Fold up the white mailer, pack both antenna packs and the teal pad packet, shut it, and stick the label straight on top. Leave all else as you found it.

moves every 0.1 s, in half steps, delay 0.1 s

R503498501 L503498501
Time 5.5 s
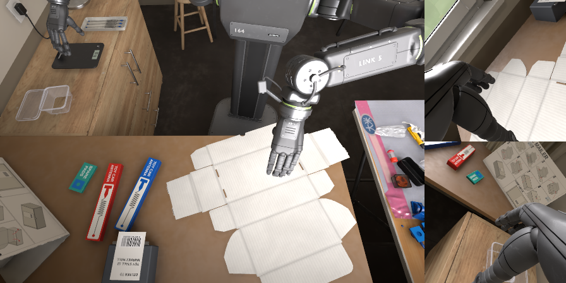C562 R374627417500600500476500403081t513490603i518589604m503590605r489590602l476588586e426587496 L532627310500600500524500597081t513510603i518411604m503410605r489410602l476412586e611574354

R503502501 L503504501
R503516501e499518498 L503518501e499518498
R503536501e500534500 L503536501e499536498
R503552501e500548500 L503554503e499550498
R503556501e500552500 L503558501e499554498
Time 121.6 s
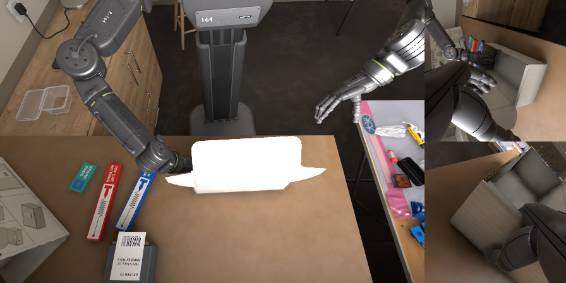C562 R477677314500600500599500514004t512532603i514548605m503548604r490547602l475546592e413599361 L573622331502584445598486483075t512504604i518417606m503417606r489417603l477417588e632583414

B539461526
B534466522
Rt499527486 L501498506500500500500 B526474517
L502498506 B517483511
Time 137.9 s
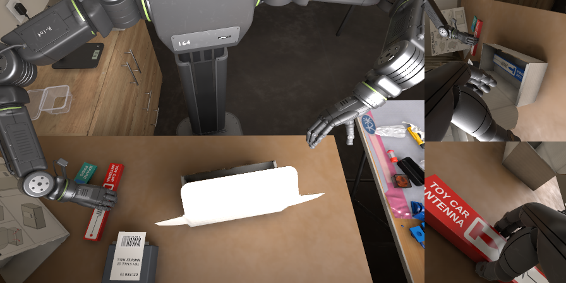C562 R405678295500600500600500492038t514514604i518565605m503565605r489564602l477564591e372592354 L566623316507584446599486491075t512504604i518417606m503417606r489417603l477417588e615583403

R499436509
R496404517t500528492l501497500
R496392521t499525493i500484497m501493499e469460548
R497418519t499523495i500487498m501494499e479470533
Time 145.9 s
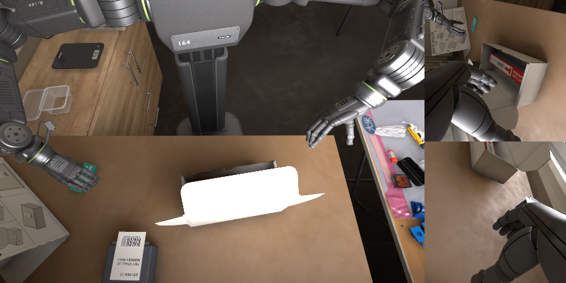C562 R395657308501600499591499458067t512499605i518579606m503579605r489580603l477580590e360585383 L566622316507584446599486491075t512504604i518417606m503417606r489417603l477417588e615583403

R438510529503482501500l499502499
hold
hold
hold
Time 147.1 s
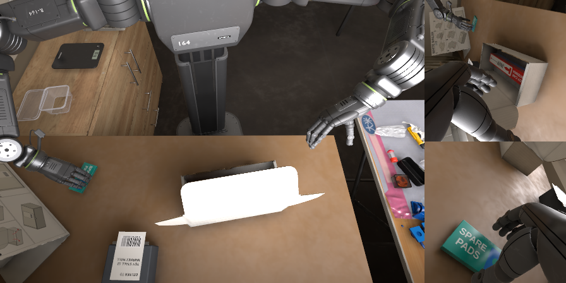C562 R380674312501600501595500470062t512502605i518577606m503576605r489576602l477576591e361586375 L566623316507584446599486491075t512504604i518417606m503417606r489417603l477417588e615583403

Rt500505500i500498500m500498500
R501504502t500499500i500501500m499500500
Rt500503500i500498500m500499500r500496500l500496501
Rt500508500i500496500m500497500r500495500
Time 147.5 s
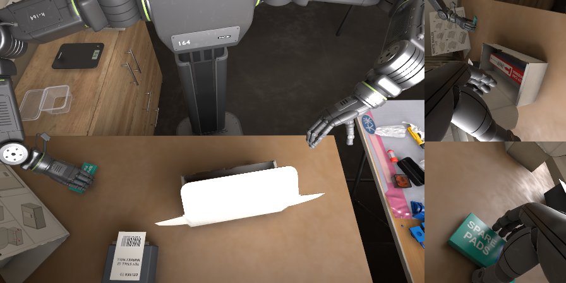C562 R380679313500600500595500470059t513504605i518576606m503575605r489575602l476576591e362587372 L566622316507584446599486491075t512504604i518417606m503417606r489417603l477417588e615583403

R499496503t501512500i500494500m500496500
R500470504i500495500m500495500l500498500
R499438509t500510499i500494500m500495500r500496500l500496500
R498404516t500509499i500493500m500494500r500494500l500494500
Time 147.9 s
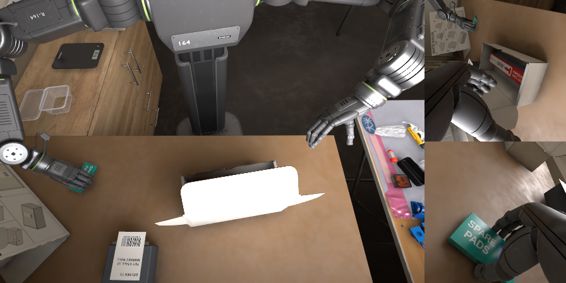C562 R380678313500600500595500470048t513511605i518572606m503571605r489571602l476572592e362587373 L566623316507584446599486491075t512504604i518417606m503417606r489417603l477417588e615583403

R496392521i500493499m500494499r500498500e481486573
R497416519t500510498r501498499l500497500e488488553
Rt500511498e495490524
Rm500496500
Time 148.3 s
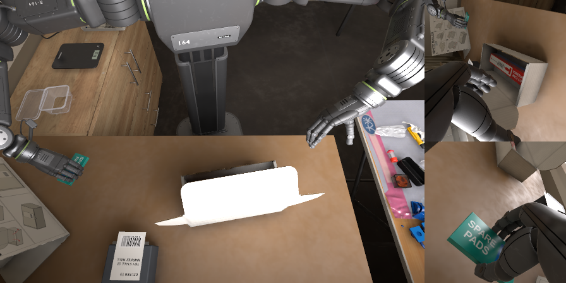C562 R380662315500600500595500470046t513511605i518569605m503569605r489569602l477566592e359585385 L566622317507584446599486491075t512504604i518417606m503417606r489417603l477417588e615583403

Rt499512499r500499500
hold
hold
R533492490500514500500
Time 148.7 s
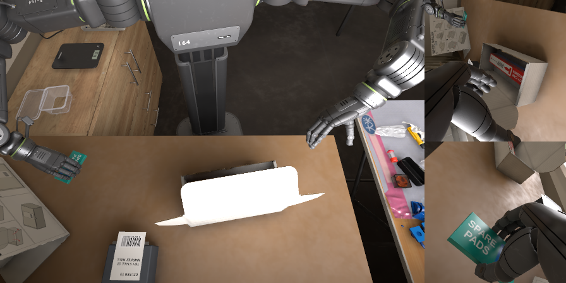C562 R380660315500600500595500470046t513511605i518569605m503569605r490569602l477566592e359584386 L566623316507584446599486491075t512504604i518417606m503417606r489417603l477417588e615583403

R565488474500530500500
R591486463500542500500
R598486460500546500500
R599484462498546501500
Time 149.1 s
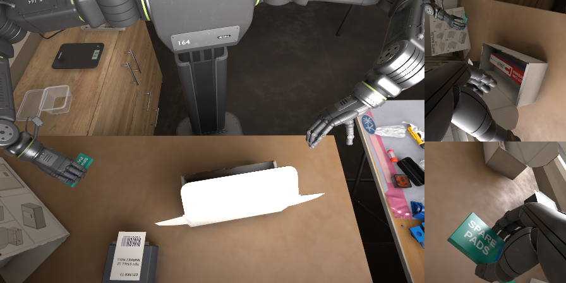C562 R388659312500600501591501457046t513511605i518569605m503569605r489569602l477566592e359584385 L566622316507584446599486491075t512504604i518417606m503417606r489417603l477417588e615583403

R599482462498546501500
R599482462497546499500
R601484461497546499500
R601484461497546499500
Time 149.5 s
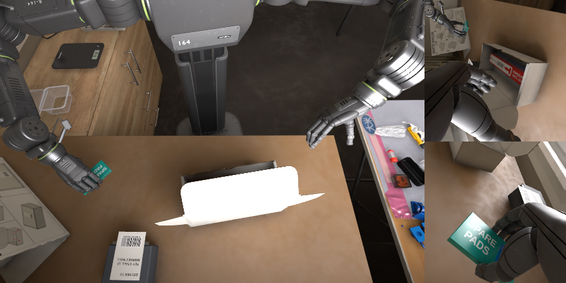C562 R404657305499600501576502435045t513511605i518569605m503569605r489569602l477566592e360584381 L566622316507584446599486491075t512504604i518417606m503417606r489417603l477417588e615583403

R601484461497546499500
R602484463497544499500
R603484467497542499500
R607486471497538499500
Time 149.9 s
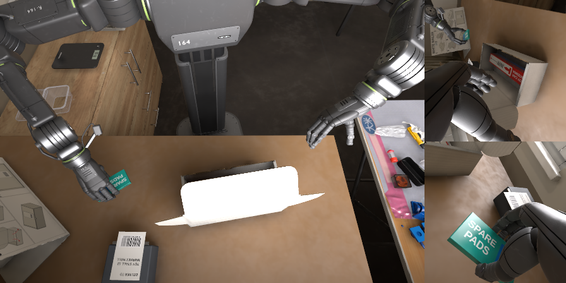C562 R421655298499600501556502417045t513511605i518569605m503569605r489569602l477566592e363585370 L566623316507584446599486491075t512504604i518417606m503417606r489417603l477417588e615583403

R611488479497534499500
R614492486497530499500e557512406
R617494493497526499500
R620496501497522499500
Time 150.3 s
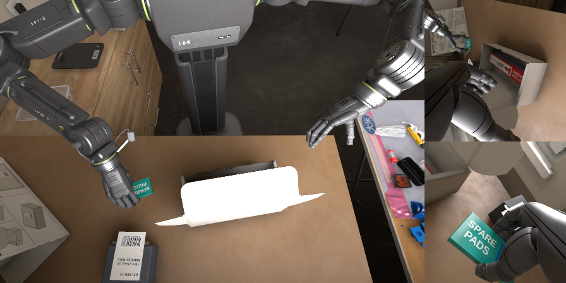C562 R440653293499600501538501407045t513511605i518569605m503569605r489569602l477566592e370588355 L566623316507584446599486491075t512504604i518417606m503417606r489417603l477417588e615583403

R623498508497518499500
R627502513500514500500t501511499
R629502516500510500500
R630502518500508500500e611522424
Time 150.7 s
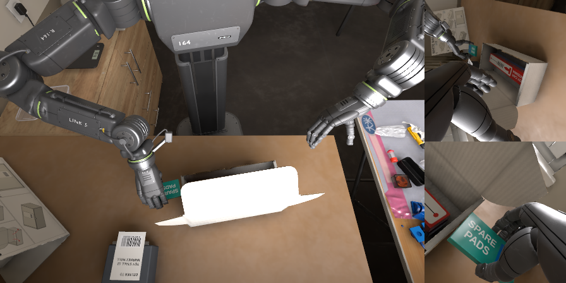C562 R460653294500600500527500404046t513511605i518569605m503569605r489569602l477566592e384591340 L566623316507584446599486491075t512504604i518417606m503417606r489417603l477417588e615583403

R631504520499508498500e621508428
R631502520499508498500e629482431
R631504520500508500500e645466438
R628502519498508501500e650450449
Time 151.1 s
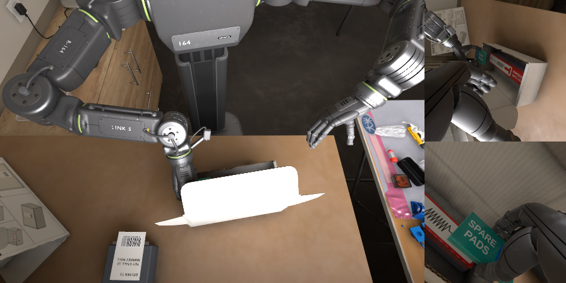C562 R483654296500600501522501402046t514511605i518569605m503569605r489569602l477566592e403593327 L566623316507584446599486491075t512504604i518417606m503417606r489417603l477417588e615583403

R623508517498508501500e652446463
R595532503e624466479
R561558489499504498500e588504493
R527566486e552526499
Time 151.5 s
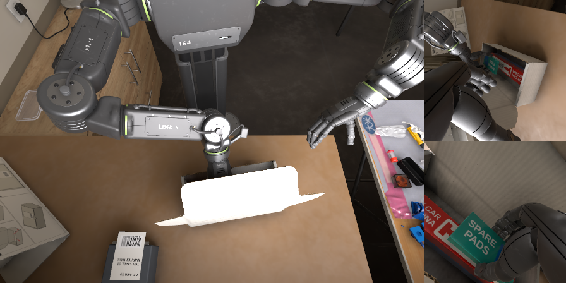C562 R504656298499600500518500402046t514511605i518570605m503569605r489569602l477566592e428585320 L566623316507584446599486491075t512504604i518417606m503417606r489417603l477417588e615583403

R507560491499502498500t499508499i500496500r500499500e525534502
R499538498t500503500i500499500m500499500
Rt500499500i500501500m500501500r500501500l500501500
R497506503t500499500i500501500m500502500r500502500l500502500
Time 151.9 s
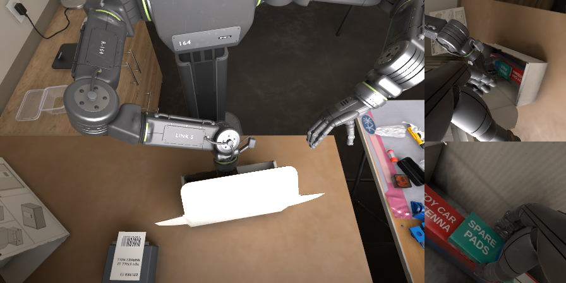C562 R508666296500600500516500401046t513511605i518570605m503569605r489569602l477566592e435589320 L566623316507584446599486491075t512504604i518417606m503417606r489417603l477417588e615583403

Rt500498500i500502500m500502500r500503500l500503500
Rt500498500i500503500m500503500r500503500l500503500
Rt500494500i500506500m500505500r500505500l500506500
Rt500493500m500505500r500505500l500507499
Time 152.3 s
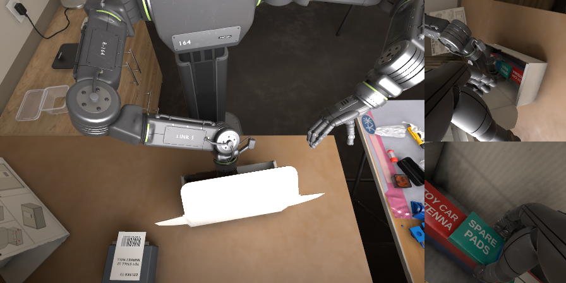C562 R508667296500600500516500401051t514508605i518572605m503572605r489572602l476569592e435590320 L566623316507584446599486491075t512504604i518417606m503417606r489417603l477417588e615583403

Rt499495500i500503500r500504500l501505499
Rl500505499
R497490503t499498500m500502500r500502500l500504499 L497498499499502498500
R494456511500498500500m500501500 L496502486494514496500
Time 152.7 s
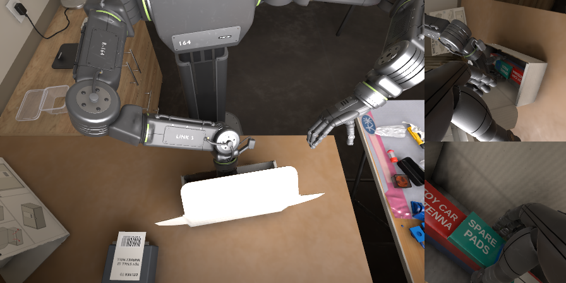C562 R508667296500600500516500401062t513502605i518577605m503576605r489577602l477577591e435590320 L566623316507584446599486491075t512504604i518417606m503417606r489417603l477417588e615583403

R489422520500496500500i500501500m500502500r500502500l500502499 L494506470487528495500
R472414527499486503500 L493510459482538495500
R454428531497474503500t500499500i500502500l500502499e441442504 L492510456480542493500
R438448533498462505500r500501500 L491510454479542492500
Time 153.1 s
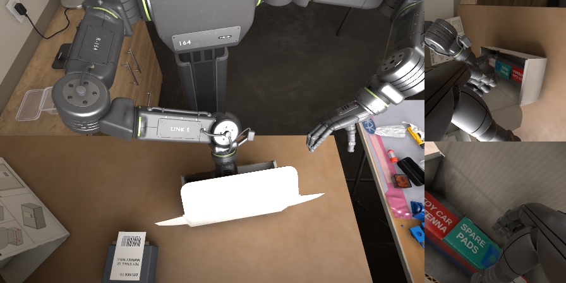C562 R506657299500600500519500402065t512501605i518578605m503578605r489579602l477579590e431584319 L566624312501581441596483479075t512504604i518417606m503417606r489417603l477417588e614584399

R429460533498456505500t500498500m500501500r500501500 L491510454479542492500e485508445
R425466532499454507500i500501500r500501500 L493510453481542491500
R425470532499454507500i500501500m500502500r500502500l500501500 L493510453479542492500
R428472529497452508500i500501500 L495510452479542492500
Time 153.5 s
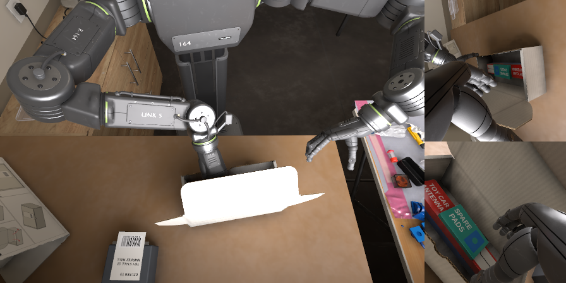C562 R495650304497600497541499409068t512499605i518579605m503579605r489580602l477580590e417576322 L564625304488574433588476458075t512504604i518417606m503417606r489417603l477417588e612586391

R430474526497452508500t500499500i500501500l500501500e418464537 L494510455481540491500
R434474520495454509500 L495506469486528493500
R439474515493454509500i500501500m500501500 L496502485
R444474511491454510500
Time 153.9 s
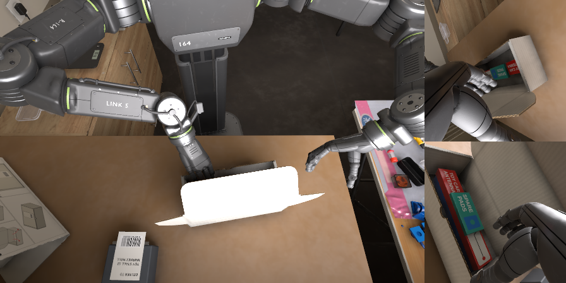C562 R484645308494600493565499424070t512498605i518580605m503581605r489581602l477581589e402571328 L563627296476567430575467442075t512504604i518417606m503417606r489417603l477417588e609588383

R449474507490454511500t500499500r500501500l500501499e438486542
R452476499490456513500e443496540 L499498503
R455478496488456514500i500501500m500501500l500502499e447504538
R455478491488456512500e451504538
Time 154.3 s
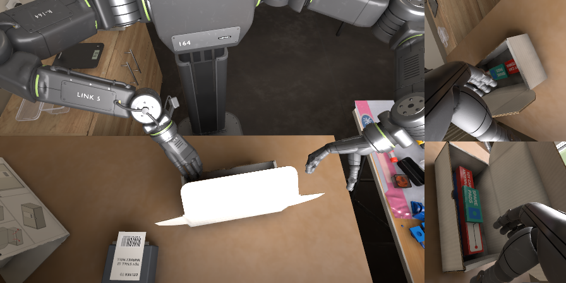C562 R475641309490598485583500444072t512497605i518581605m503581605r489582602l477580590e390568335 L563627295475566429573466441075t512504604i518417606m503417606r489417603l477417588e608588382

R457478490486456513500r500501500e453506538
R458478490486456513500e461504536
R459478491486456513500t500499500e463510536
R459480491486456513500
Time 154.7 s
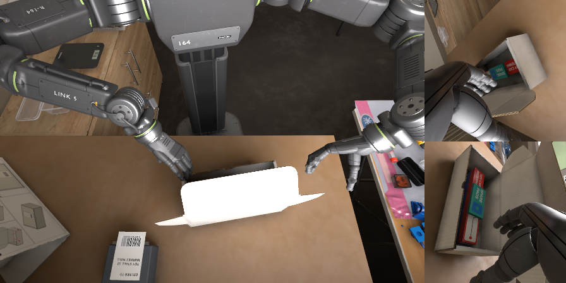C562 R467637306488596475594503467073t512497605i518582605m503582605r489583602l477581589e382569342 L563627295475566429573466441075t512504604i518417606m503417606r489417603l477417588e608588382

R460480489486456513500i500501500m500501500r500501500
R462482488483456512500e475504528
R467482484484456509500
R472482481483456507500
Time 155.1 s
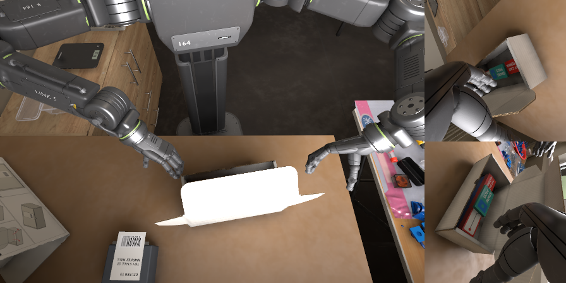C562 R460634304489593464599508491075t512496605i518583605m503583605r489583602l477582589e377569348 L563627295475566429573466442075t512504604i518417606m503417606r489417603l477417588e608588382

R475484478483458507500l500502499
R481488476481456506500
R484490472481456506500
R489492470482456503500
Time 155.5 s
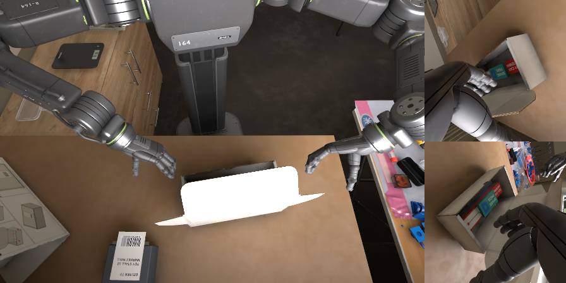C562 R456631300496588453598513516075t512496605i518583605m503583605r489584602l477582589e374570351 L563627295475566429573466442075t512504604i518417606m503417606r489417603l477417588e608588382

R492492466481456502500
R496492465480456500500
R496494465480456500500
R496494465480456500500
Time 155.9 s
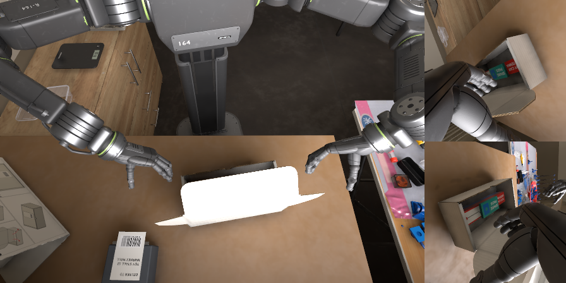C562 R455630294508583444591517539075t512496605i518583605m503583605r489584602l477582589e374572351 L563627295475566429573466442075t512504604i518417606m503417606r489417603l477417588e608588382

R496494465480456500500
R497492462480456500500
R497492462480456500500
R497494462480456500500e520504476
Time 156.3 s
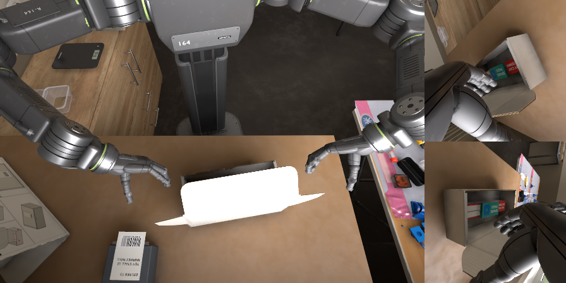C562 R455629287523576440578523558075t512496605i518583605m503583605r489584602l477582589e375575348 L563627295475566429573466442075t512504604i518417606m503417606r489417603l477417588e608588382

R497494462480456500500
R497494462480456500500
R496494465482458499500
R498494475487472499500
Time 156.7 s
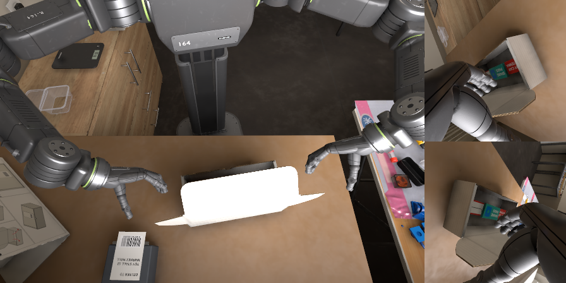C562 R455627280539570440560530574075t512496605i518583605m503583605r489584602l477582589e379576344 L563627295475566429573466442075t512504604i518417606m503417606r489417603l477417588e608588382

hold
hold
R499500503498498501500
hold
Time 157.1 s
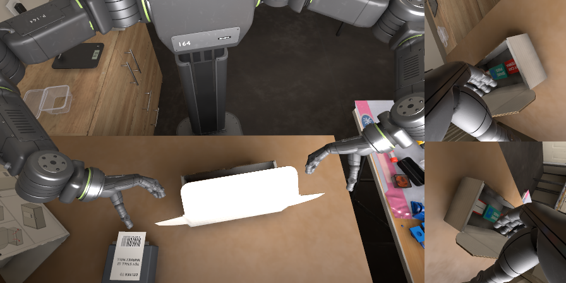C562 R455627277547566441551534579075t512496605i518583605m503583605r489584602l477582589e381577342 L563627295475566429573466442075t512504604i518417606m503417606r489417603l477417588e608588382

R499500503
hold
R519510494 L486510488
R553528477 L463528464
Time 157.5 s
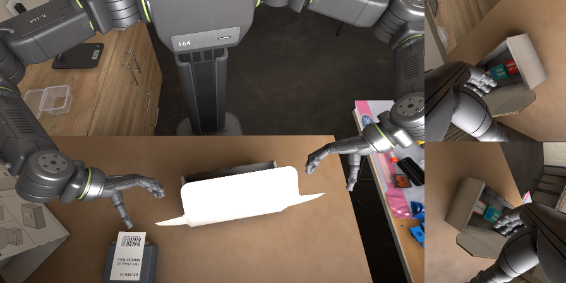C562 R455627277547566441550535579075t512496605i518583605m503583605r489584602l477582589e381577342 L563627295475566429573466442075t512504604i518417606m503417606r489417603l477417588e608588382

R577542467 L446544445
R580548463e571514443 L444548441
R569542473500500500500 L452544453500498500500
R549536483 L461534471
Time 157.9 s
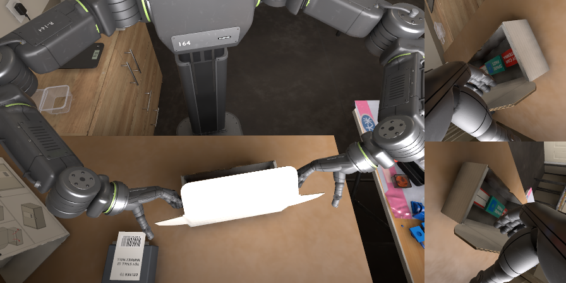C562 R467634271547567442550534580075t512496605i518583605m503583605r489584602l477582589e389579335 L555634286475567430573466441075t512504604i518417606m503417606r489417603l477417588e603591373

R532524497500506500500t500501500i500499500r500498500l500499500 L473524488498492501500t500498501r500502500l500502501
R517514508499518498500t500507501i499496501m500498500 L481514502498482501500t500492502i500503501m500502500
R506506515499528498500t500501500i500497500l499498501 L488506512498474501500t500498500i500501500r500501500l499500500
R502502519500532500500i500499500m501500500r500497500l499500500 L492502517500468500500t500498499i500503499m500504499r500503500l500502501
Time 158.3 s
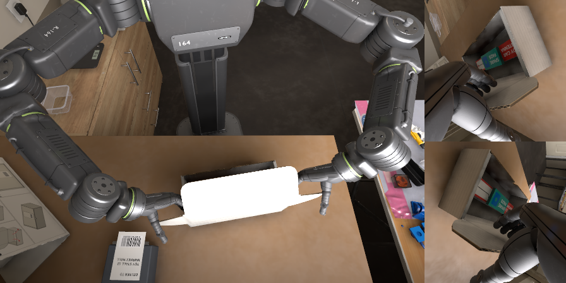C562 R472638270544566439555534577070t512499605i518581606m503582605r489582602l478579590e395581331 L550638283479566428577466446070t512500606i518418606m503418605r489418603l477418589e600593370

R500500520498534501500t500505500i500497500m500499500r500495500l499499501 L493500518500466500500i500502499m500504500r500504500l500503501
R502500519498536501500t500500499i500499500m500498500r500499500e492466508 L495500518500464500500t500498499i500503499m500504500l500502501
R502502521500538500500t500503500i500496500m500495500r500495500l500498501e502454504 L493502518500462500500t500496500i500505500m500505500r500504500l500502501
R503502523500542500500t500502500i500496500m500495500e511446500 L488502518500458500500i500502500m500501500r500504500l500504502
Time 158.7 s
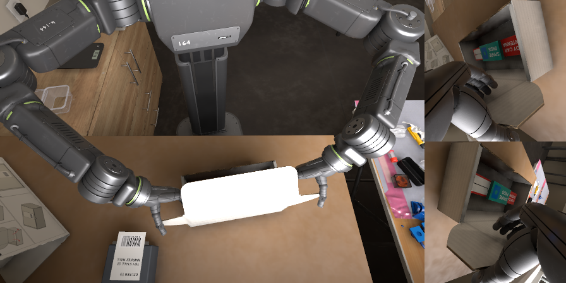C562 R472639273530566431569535563066t512500605i518578606m503580605r489579602l477578591e392577333 L550639286494566425586466463064t513499604i518422605m503423605r489422603l477420590e603592374

R506500524500544500500t501499500i500496500m500495500l500496501e515442500 L486500519500456500500t500491501i500505501m500502500r500506500l500507502
R507500525500546500500t501499500i500496500m500495500r500496500e524452494 L485500520498454501500t501483500i500508501m500504500
R508502525503546497500i500496500m500495500r500495500l500495500e515474496 L484502518499456503500t502477498i500511500m500506499
R511504521504542494500i500496500m500495500r500495500e501508497 L482504514501458506500r500504500
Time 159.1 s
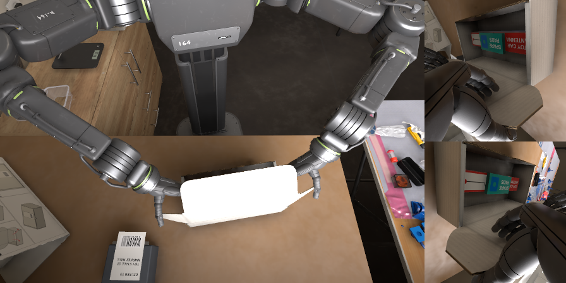C562 R472639276511566426583535544063t511498604i518573606m503574605r490574602l477573592e394567333 L549639289514566426593465486050t512491605i518430606m503427605r490426602l477427592e605589376

R512504517502540490500i500496500m500495500r500495500l500496500e494540496 L481504511500460511500t502480496i500511498m500509499r500507500l500504500
R512504512502540488500i500496500m500495500r500495500l500497500e488548498 L480506509498460512500t502484497i500510499m500510500r500512500l500510500
R511504510502538488500i500496500m500495500r500495500l500495500e492550497 L482506508498464512500t502487497i500509499m500510500r500512500l500511500
R510506509503534486500t502503501i500495500m500495500r500495500e495544498 L485506506498468512500t501493499i500506499m500507500r500510500l499510500
